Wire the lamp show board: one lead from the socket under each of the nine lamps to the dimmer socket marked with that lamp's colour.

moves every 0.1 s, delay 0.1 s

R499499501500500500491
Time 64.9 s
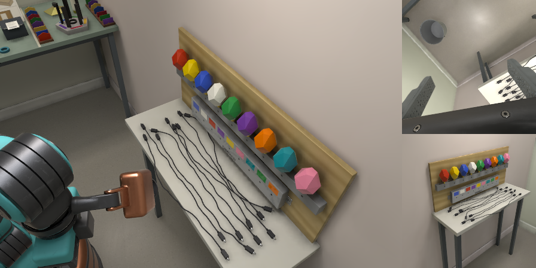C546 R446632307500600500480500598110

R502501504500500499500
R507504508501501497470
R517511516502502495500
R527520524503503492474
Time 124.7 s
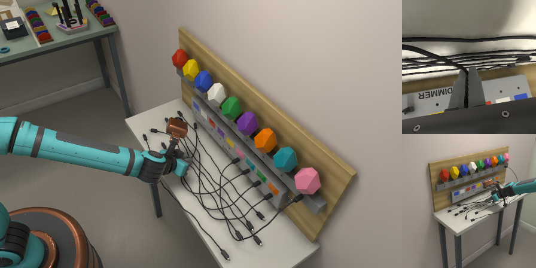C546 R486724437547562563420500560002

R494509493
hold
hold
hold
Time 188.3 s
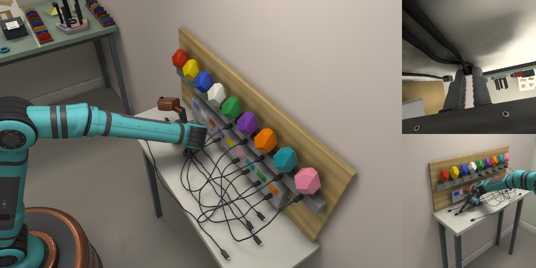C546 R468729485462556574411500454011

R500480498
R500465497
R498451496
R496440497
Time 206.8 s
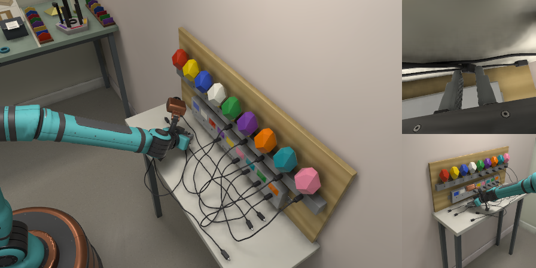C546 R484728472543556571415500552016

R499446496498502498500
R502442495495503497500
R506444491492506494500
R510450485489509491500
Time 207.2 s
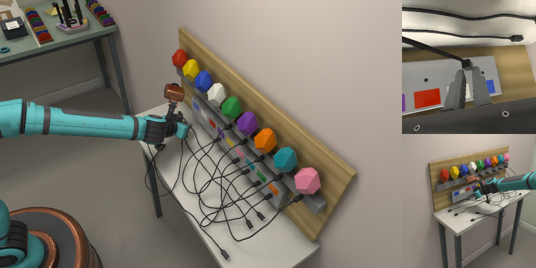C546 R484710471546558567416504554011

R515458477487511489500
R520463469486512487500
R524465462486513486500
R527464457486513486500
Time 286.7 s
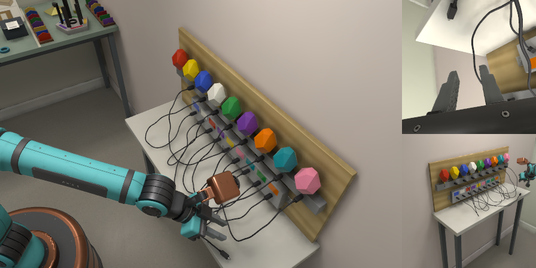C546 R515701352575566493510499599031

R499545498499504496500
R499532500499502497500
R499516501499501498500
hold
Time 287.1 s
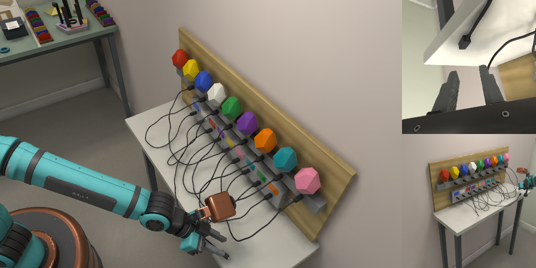C546 R515718350577562487516500599031

hold
hold
hold
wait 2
R499499501
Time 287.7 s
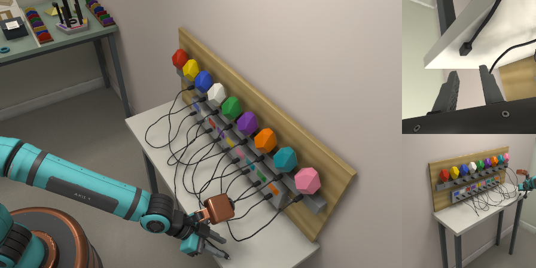C546 R515720350578562487517500599031

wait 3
R500504500500501500500
R502510500500502500500
R504519500
R505523500500502500500
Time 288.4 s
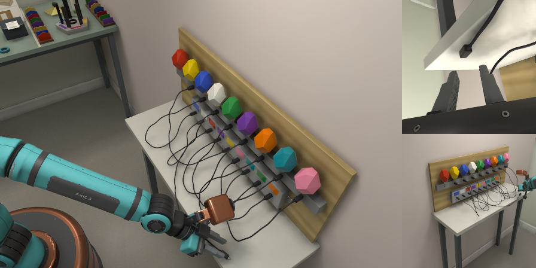C546 R515722350578562486517500598031

R503520500500502500500
R501513500
hold
hold
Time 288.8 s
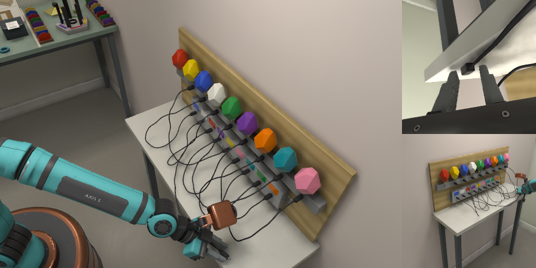C546 R517729350577562485520500598031

hold
hold
R500499500500500500469
hold
hold
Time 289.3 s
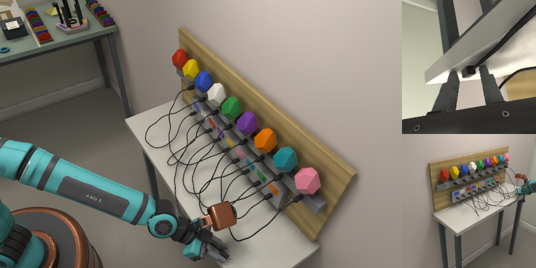C546 R517730350577562484520500598028

hold
hold
hold
R499496501
R498491501
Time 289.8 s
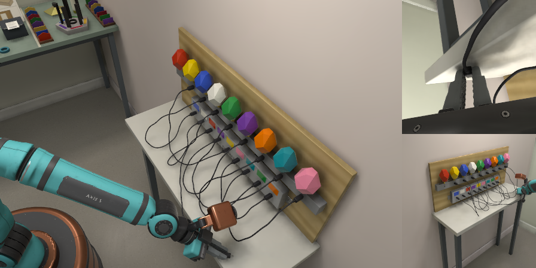C546 R517730350577562484520500598011

R496480501
R493466500500498500500
R491452500500496500500
R488442501500494499500
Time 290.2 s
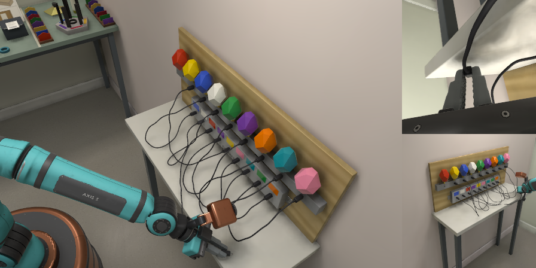C546 R516725350577562485519500598011

R486438506500491499500
R483435512500489499500
R481438521500488500500
R479441530500487500500
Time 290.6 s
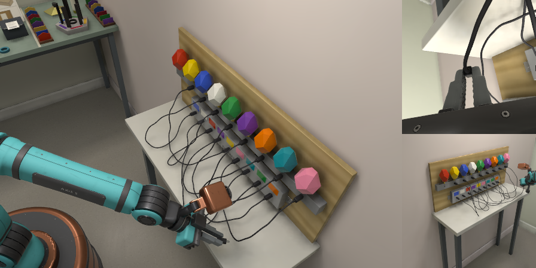C546 R512705351578562492510500599011

R477448539500486500500
R475455547500486500500
R473462553500486500500
R471469557500486500500
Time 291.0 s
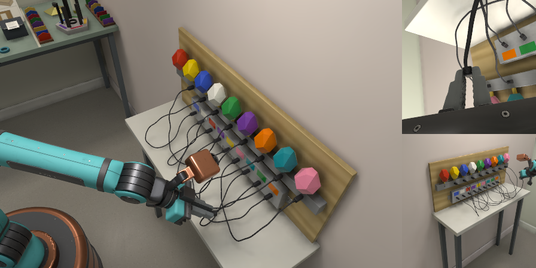C546 R504686363579562504495500600011

R470476560501487500500
R469482562501488500500
R469487562501489500500
R469491563500489500500
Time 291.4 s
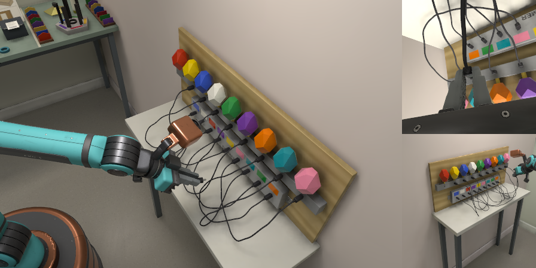C546 R494677383577561516479500598011

R469493563500490500500
R468495563500491500500
R468496563501491500500
R467497563501492500500
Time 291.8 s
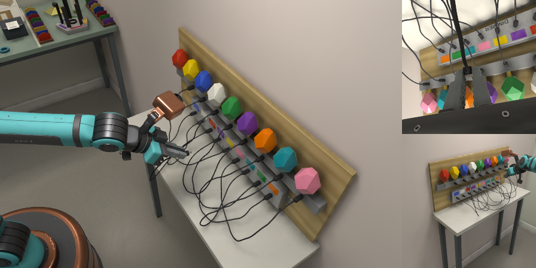C546 R483674405575561525468501595011

R468498563501492501500
R467498563500493501500
R467500563500493500500
R468500562500493500500
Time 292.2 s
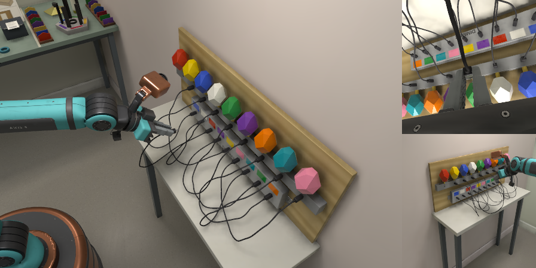C546 R471673427572562532459500591011

R468501562501493500500
R469501563501494500500
R471502564501495500500
R473503565501495500500
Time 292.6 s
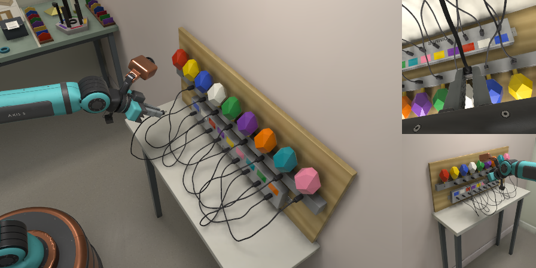C546 R460674448569562537452501588011

R478504566501495500500
R483506567501495500500
R492508567
R502511566500497500500
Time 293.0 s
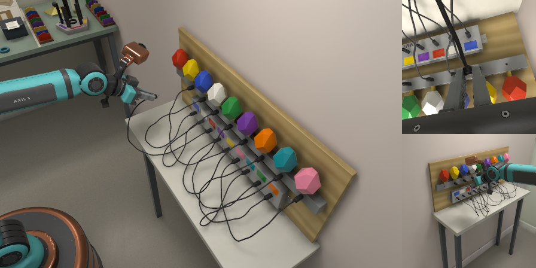C546 R452675470567561541448500585011

R515512562
R526513558500498500500
R535512550
R539510543
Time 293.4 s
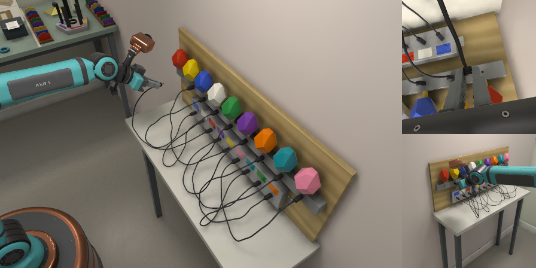C546 R455680493566562542445501584011

R536507532
R527503521
R516500510
R507498503
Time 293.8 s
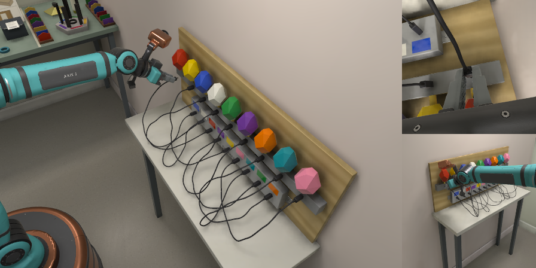C546 R467683505566562543445501583011

hold
hold
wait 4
R500498498
hold
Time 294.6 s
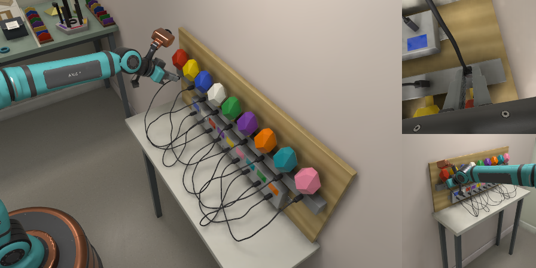C546 R470683507566562543445501583011

hold
hold
R500498500499500502500
R502498501499500503500
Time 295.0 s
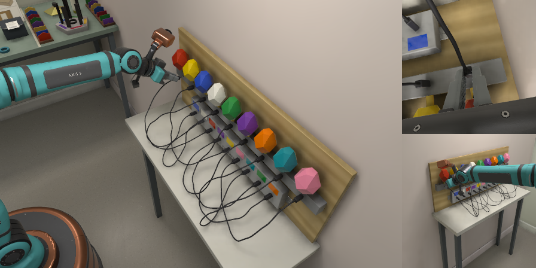C546 R470683507566562543445501583011

R505498502499500503500
R506498503
R507498503
R507498504
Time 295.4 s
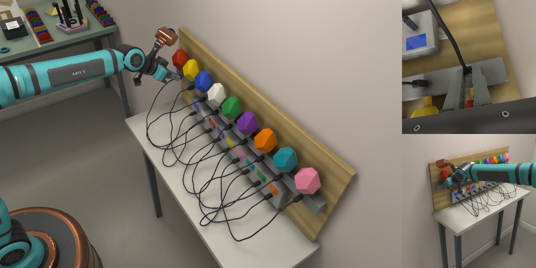C546 R472683508564564542445500583011

R510499505500500499500
R512501507501500498500
R511501507
hold
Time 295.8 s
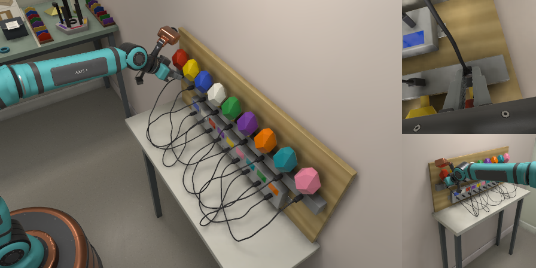C546 R474683509564565542445500583011

hold
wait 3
R503500502501500499500
R500499499
R499499499
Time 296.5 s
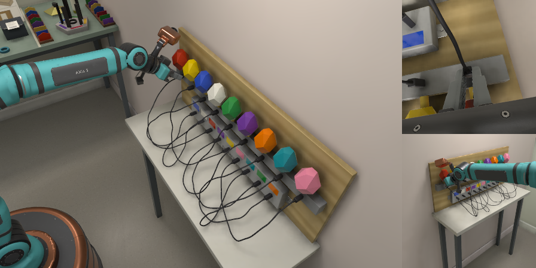C546 R474683509564565542445500583011

R499499499500500499511
hold
hold
hold
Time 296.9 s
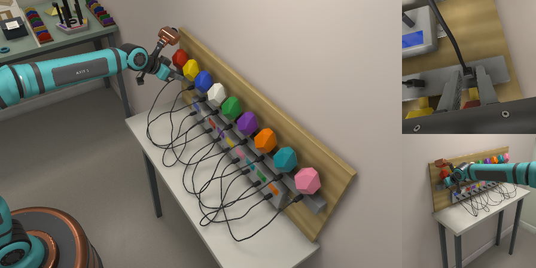C546 R474683509564564542445500583022

R498497498
R496495496
R492493493
R484487486
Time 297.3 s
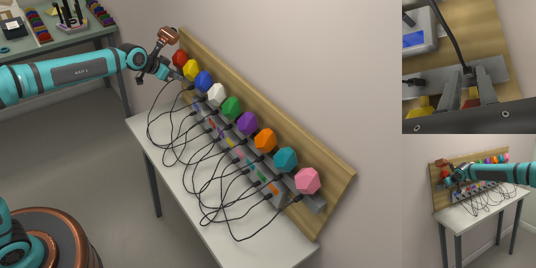C546 R473682509564564542445500583022

R479483479
R480480467
R486481457
R497485448
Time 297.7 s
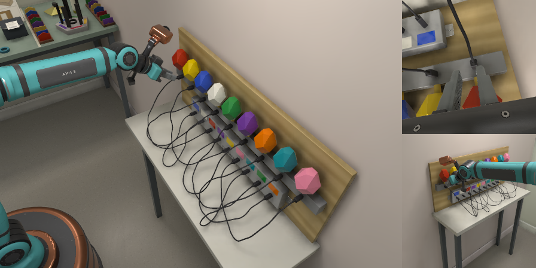C546 R467677501564564542445501583022

R508488443501500500500
R517492441
R523494441501500499500
R526495442
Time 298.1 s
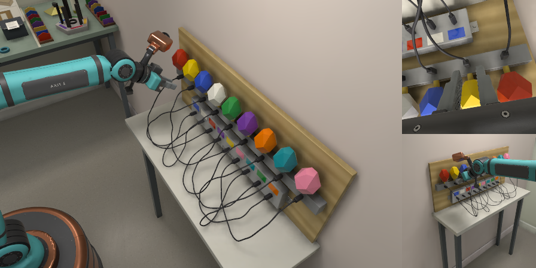C546 R471674482564564543445499583022

R529497443
R530498443
R532499444500501499500
R533501445
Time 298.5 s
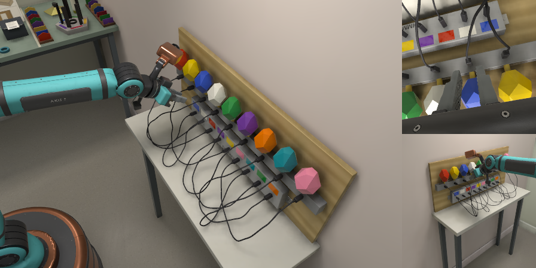C546 R481673462564563544444499583022

R534503447
R536505449500500499500
R538507452
R540511459
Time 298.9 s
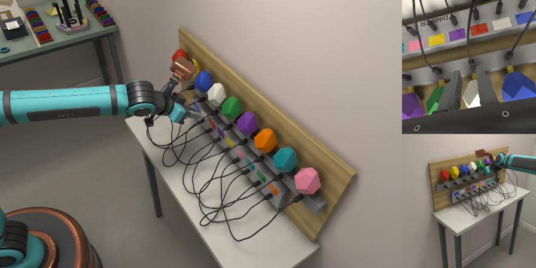C546 R494675444565562544444500583022

R539515468
R533514480
R523510489
R512505495
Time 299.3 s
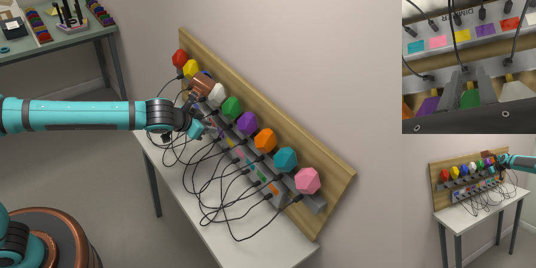C546 R507680434565562544444500583022

hold
hold
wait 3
R499499501
hold
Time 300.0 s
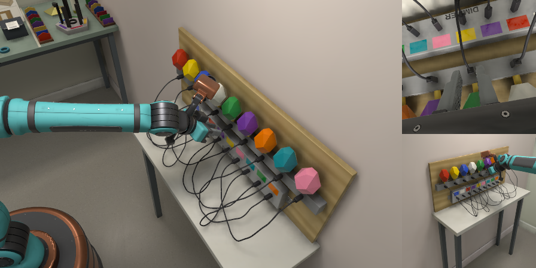C546 R509681433565562543445500583022

R499499501
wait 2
R502501502
R505504504
R510507507
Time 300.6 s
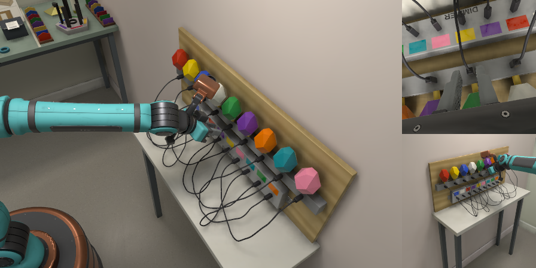C546 R510681434565562543445500583022

R512508508
R512508508
R510507507
hold
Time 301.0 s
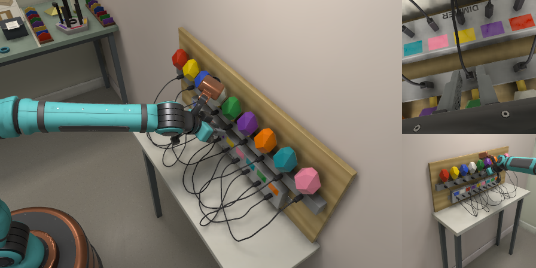C546 R514684436565562543445500583022

hold
hold
R499499500500500499478
hold
